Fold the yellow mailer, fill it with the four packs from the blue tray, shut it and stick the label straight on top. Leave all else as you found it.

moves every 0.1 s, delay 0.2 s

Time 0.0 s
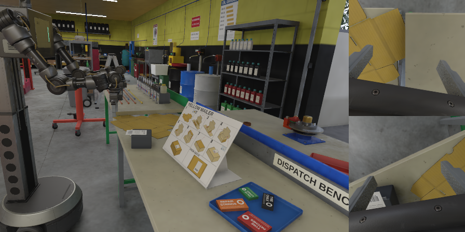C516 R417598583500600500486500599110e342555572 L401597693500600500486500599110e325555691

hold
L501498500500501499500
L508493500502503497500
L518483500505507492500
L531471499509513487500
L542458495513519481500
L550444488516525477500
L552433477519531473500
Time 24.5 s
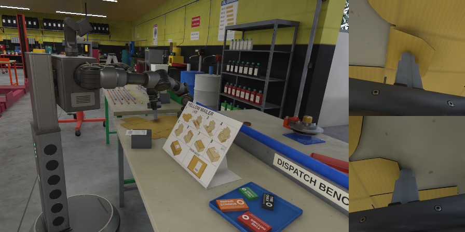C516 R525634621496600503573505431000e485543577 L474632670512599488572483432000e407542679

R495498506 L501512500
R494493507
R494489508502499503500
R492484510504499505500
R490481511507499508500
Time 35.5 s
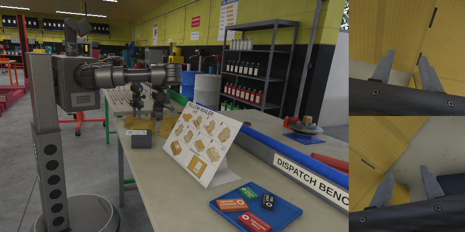C516 R482623587499600501501501400059e501529534 L445625655501600502572501430057e401532687

R478515511497553500500e498516523 L535519493503500497533
R476515513498541500500e496516525 L517520496
R480509514499524500500e496508522 L505518500
R487503514 L500516500
R497494512e496490513 L500516500
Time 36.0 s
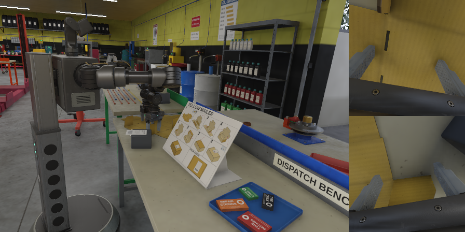C516 R473629592499600498432498426088e499535544 L459633652504600505572501430104e409538676

R504488509e498480506
R509482508501500500500e498476501
R510479509
R513477513
R516478516501500499500 L500516500
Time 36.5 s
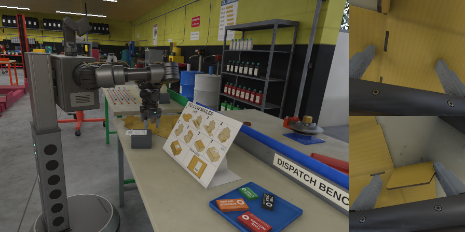C516 R473622595499600499431498428089e498527547 L459633652505600505572500430104e409538676

R519481520
R521485522502500499500
R523490524502500499500
R525495525502500498500
R526499526
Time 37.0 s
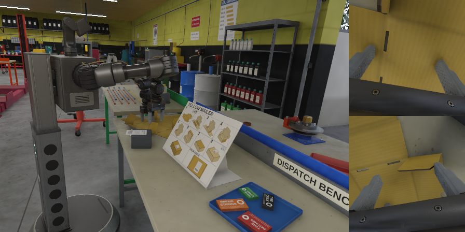C516 R480612602499600499431499428089e497521549 L459633652505600506572500431104e409538676

R525503525503500498500
R524508524503500498500
R522511523e496504513 L499516500502500501500
R519513519502500498500 L500515501507500496500
R516513515 L500515501513500491500
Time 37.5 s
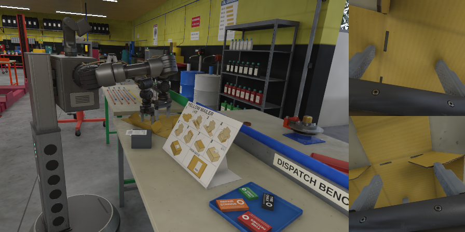C516 R490612613501600501430501428088e495521556 L459633652505600506572500431104e409538676

R511511509 L500515502518500486500
L500514502520500485500
L500515502515500489500
R505506503 L500516502509499494500
R510501510500499500500 L500516501
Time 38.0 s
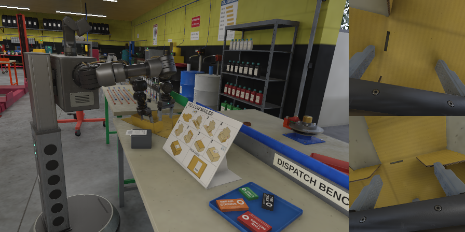C516 R493613616501600502430502429088e494522559 L460632652525593528571501430104e410537674

R518494519500499500500
R531492532
R538493541500500500500
R537499541501500499500
R530503533
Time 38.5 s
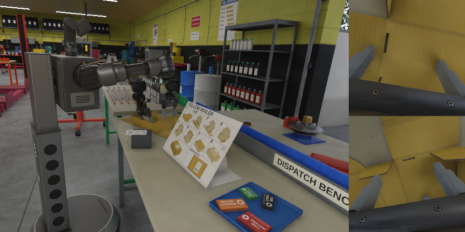C516 R503611626501600501431501428088e489522570 L460632652526592528571502429104e410537674

R519504519
hold
hold
hold
hold
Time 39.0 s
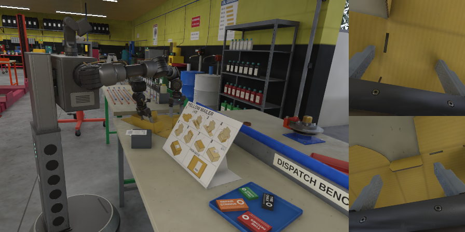C516 R511611634502600502431502428088e482526581 L460632652526592528571502429104e410537673

hold
R503503502
hold
R503503502
hold
hold
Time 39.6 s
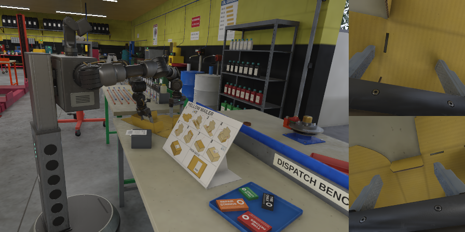C516 R511611635502600502431503428088e482526581 L460632652526592528571502429104e410537673

hold
R501512501
R501524502
R501539503500499500500
R501544503
R499536500
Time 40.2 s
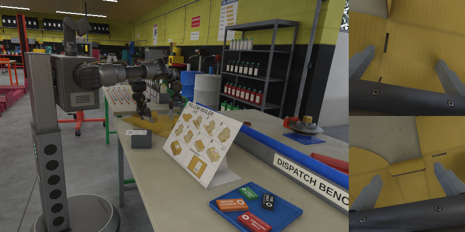C516 R511619635502600502431503428088e481531582 L460632652526592528571502429104e410537673

R497520497
R496499494
R494486493499500501500
R493477491e508475487
R491476490e509474485
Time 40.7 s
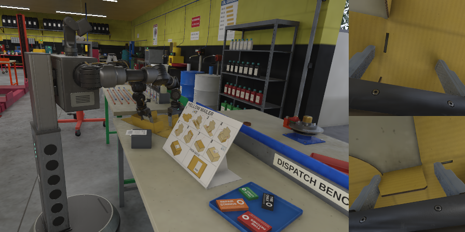C516 R509625633502600502431503427089e483535580 L460632652526592528571502429104e410537673

R490477487499500501500e511476481
R487479484499500502500e512482479
R484486480
R481490477497500502500
R480494477497500502500
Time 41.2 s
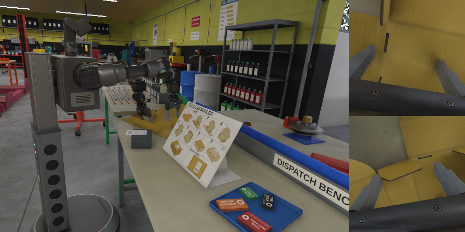C516 R504614628501600502431502427089e488524571 L460632652526592528571502429104e410537673

R480498477497500503500
R481503478
R482507478 L499513501503498497500
R486511483499500501500e506503488 L499502501502498498500e502497497
R491514489 L497487501500499500500
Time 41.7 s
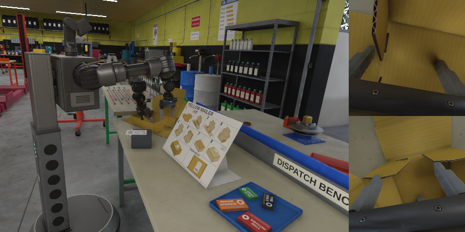C516 R494612617500600500431500427088e493522561 L460632652526592528571502429104e410537673

R495513495500500500500 L491466502499499500500
R497513497 L486450505498498500500e488451511
L484450504497498500500e486449510
L487461503498498501500e487460508
L493478501
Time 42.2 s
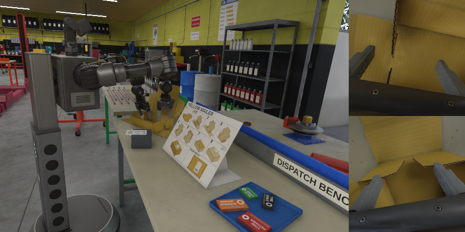C516 R492613615500600500432500427088e494522558 L455617653525593526572500430104e407521677

L498491502
L500499501
hold
hold
hold
hold
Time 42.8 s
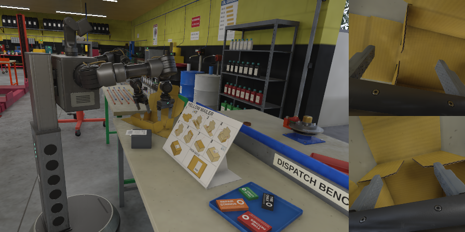C516 R492613615500600499432499427088e494522559 L452611654524594525573500431104e405516678

L503502501
hold
hold
L501501500
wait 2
R500513499501500500464 L488501505496500503460
R500514499 L474502511491500505460
R500517499 L457503520486500509460
